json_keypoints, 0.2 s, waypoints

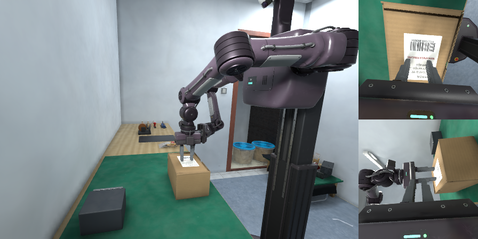R 337 -200 192, 71 71 0, 0 0 -100, 13. L 417 -65 134, 0 0 -100, -100 -1 0, 35. Base. Camera 612 606 442, -22 -96 -18, -98 22 3
{"right": {"points": [251.8, -285.5, 191.8, 336.5, -200.5, 208.3, 336.5, -200.5, 175.0]}, "left": {"points": [417.1, -64.5, 254.5, 389.8, -64.7, 134.4, 444.7, -64.5, 134.5]}, "base": [0.0, 0.0, 0.000]}

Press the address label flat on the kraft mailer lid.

{"right": {"points": [252.3, -285.2, 191.9, 337.0, -200.2, 208.4, 337.0, -200.2, 175.2]}, "left": {"points": [417.5, -86.0, 260.4, 389.8, -86.3, 140.5, 444.7, -86.0, 140.4]}, "base": [0.2, -0.1, 0.000]}
